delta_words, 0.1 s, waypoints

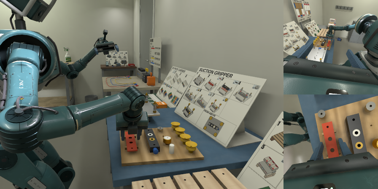R -40 346 661, -7 88 47, 99 1 14, 50. L -200 36 1119, 30 22 -93, -95 14 -28, 110. Base. Camera 386, 0 26 97, 100 -1 0

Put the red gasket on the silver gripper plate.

R down 4 tipaway 0 L right 1 B500500500
